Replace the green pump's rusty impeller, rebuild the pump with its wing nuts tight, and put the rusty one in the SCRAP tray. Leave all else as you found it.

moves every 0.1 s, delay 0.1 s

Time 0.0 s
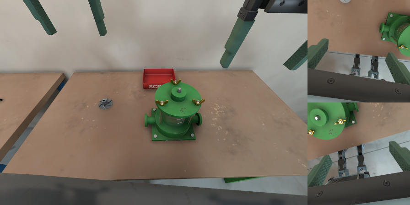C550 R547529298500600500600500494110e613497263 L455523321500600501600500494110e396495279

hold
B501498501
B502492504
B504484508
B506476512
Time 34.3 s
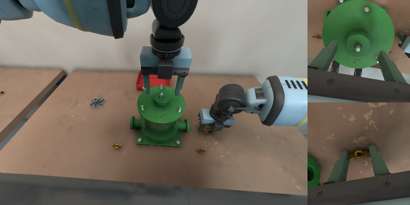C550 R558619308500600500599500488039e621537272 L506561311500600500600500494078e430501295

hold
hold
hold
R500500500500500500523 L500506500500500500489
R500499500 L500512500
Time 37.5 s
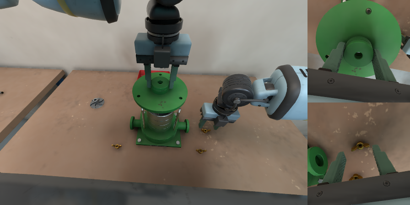C550 R556609307500600500599500488052e621532271 L502553312500600500600500494052e427499293

R478459501 L450493505e457502491
R476455501 L448501506e455506490
R475455501500499500500 L450512507e456512490
R474456502 L453520506e459516490
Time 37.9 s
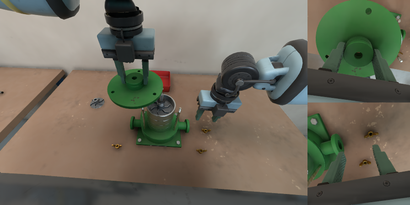C550 R548592308500600500599500489052e617524274 L483553314500600501600500494052e409501290

R473457502499499500500 L457527506e464519491
R471457501 L460532506e468522492
R468460502500498500500 L464537505e473523493
R465463502 L469539505e477521493
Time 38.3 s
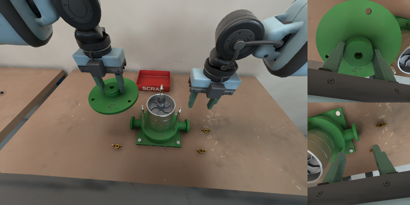C550 R536573309500600500600500490052e607514278 L463566317500600501600500494052e393509286

R462469502500498500500 L473541504499500500500e483520495
R459475502 L477544504e486522497
R459486502500499500500 L480546503e490523499
R462496503 L484546502e492524500
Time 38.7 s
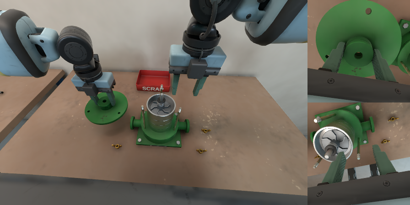C550 R519559310500600500600500493052e592506283 L451587320500600500600500494052e384520284

R470506502 L489542501e498520503
R480510501 L494535500e501513504
R491512500 L499523500
R497513499 L501513499
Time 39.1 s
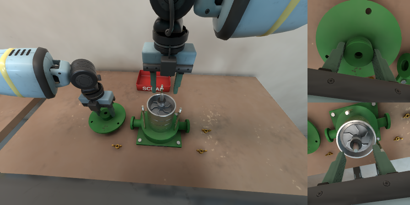C550 R506560311500600499600500493052e580505287 L446607321500600500600500494052e382529284

L501506500
R501503499 L500504499
L500500499
hold
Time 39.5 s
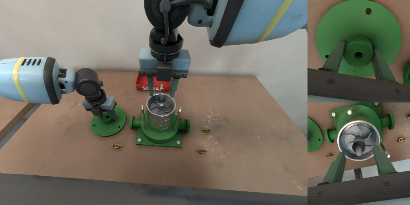C550 R505563311500600500600500493052e579507288 L445613321500600500600500494052e382531285

R500500499
hold
R500501499500499500490 L501501499500500500526
R500506500e499498500
R500512500e500501501
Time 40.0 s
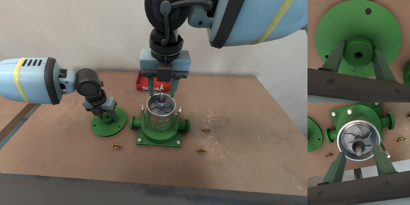C550 R505564311500600500600500494045e579507288 L446613321500600500600500494060e382532286

R500514501 L499500499
R500516501 L499499499
R500513500 L500491500
R500511499500500500471 L500485500
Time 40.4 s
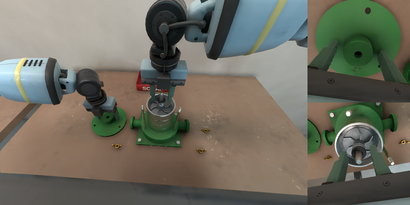C550 R505571311500600500600500494042e579509289 L446613321500600500600500494078e383532286

R500507500 L500482500
L500483500
R500504500 L499490500
hold
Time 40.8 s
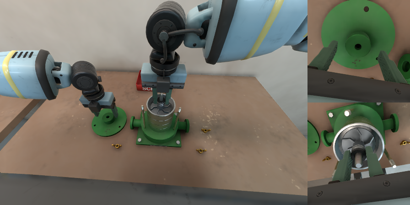C550 R505573311500600500600500494027e579511290 L446606321500600500600500494078e382529285

L500500500
R500502500
R500497500
R500490500
R500478500
R500469500
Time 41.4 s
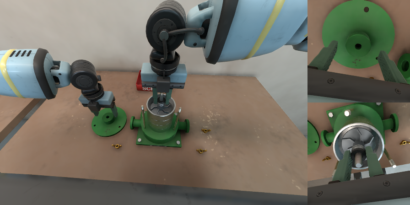C550 R505572311500600499600500494027e579510290 L446606321500600500600500494078e381529284

R500469499
R500471499
R500483500
hold
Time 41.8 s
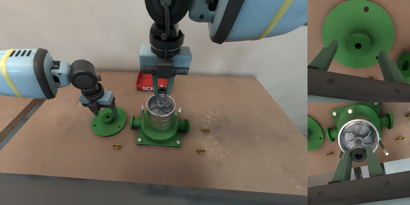C550 R505560311500600500600500494027e579506288 L446606321500600500600500494078e381529284

R500504500
hold
R501502500 L501499500500500500532
R506498501e505496497 L505495499
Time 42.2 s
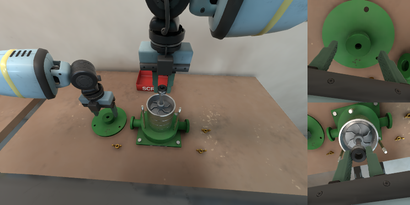C550 R505559311500600500600500494027e579506288 L446606321500600500600500494078e381529284

R514498503 L511488498
R528503506 L520476496
R540512508 L527466495
R546521508 L531458495e520475508
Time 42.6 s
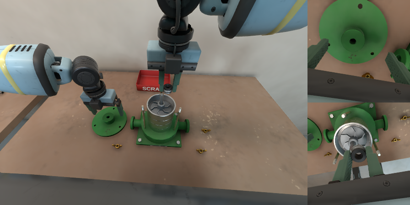C550 R511560313500600500600500494027e584506287 L450601320500600500600500494110e384527286

R546528508 L532456494
R543532509e535517489 L532455493
R541535509 L533455493
R539538508 L535456494
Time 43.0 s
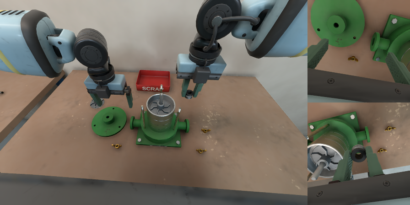C550 R533573317500600500600500494027e603515281 L465579317500600500600500494110e396513290

R538541507 L537457494
R535542507 L539460494e534475504
R532544507 L541464493
R528546506e514520493 L543473493
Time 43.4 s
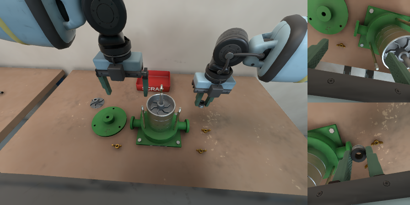C550 R547588320500600499600500494027e612523278 L479563315500600500600500494110e406506291

R524548505 L544483494
R517545504 L540495496
R510541502 L534507497
R504530501 L524516498
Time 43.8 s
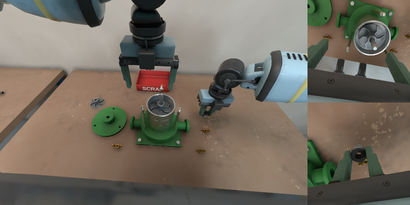C550 R557609322500600499600500494027e616533276 L498555312500600500600500494110e423501294

R501519500 L514520499e514506504
R500512500 L506520500
R500510500e499502501 L502517499
L500510500
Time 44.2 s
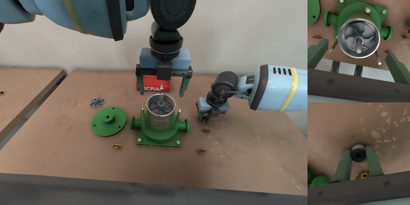C550 R558618322500600500600500494027e616538277 L505563311500600500600500494110e430503296

hold
hold
R500504500
hold
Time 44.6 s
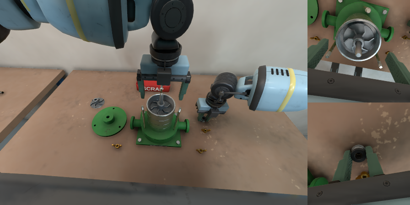C550 R558619322500600500600500494027e616538277 L505566312500600500600500494110e430505297

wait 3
L500500501
hold
hold
R500503500500501500525 L500506501
L500512501
L500520501
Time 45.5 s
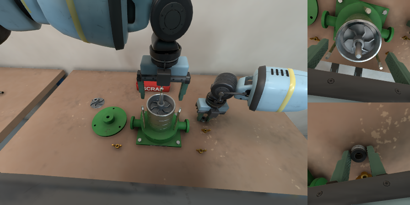C550 R559620322500600500600500494039e616538277 L505567312500600500600500494110e430505297

R500497501 L500524500
R500491500 L500523499
R500486500 L500518500
R500484500 L500513500
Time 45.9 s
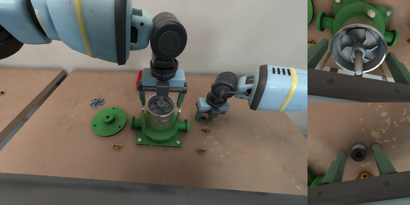C550 R558617322500600500600500493052e616537277 L505576312500600500600500494110e430509299

R500485500 L500510500
R499490500 L500507500
L500504500500500500474
hold
